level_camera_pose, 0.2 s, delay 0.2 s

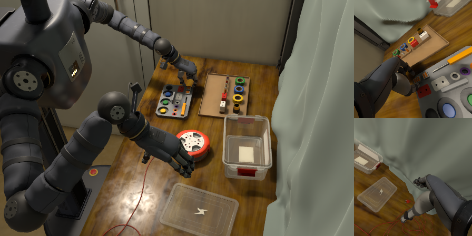R -51 740 561, 0 100 0, 98 0 -19, 96, tips 15 -12 123, 21 106 124, 4 106 125, -13 107 122, -28 104 102. L 16 1081 1265, 4 100 -1, -99 4 14, 15, tips 15 -26 124, 15 -68 125, 7 -44 66, -10 -41 59, -22 -40 53. Base. Camera 1123, -3 72 70, 100 4 0
R487685390500600500598500481096t500500500i500500500m500500500r500500500l500500500 L504770566504600499401504514015t500500500i500500500m500500500r500500500l500500500 B500500500

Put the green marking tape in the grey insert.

L504766566504600499401504514016i500499500m500500507r500501506l500500504
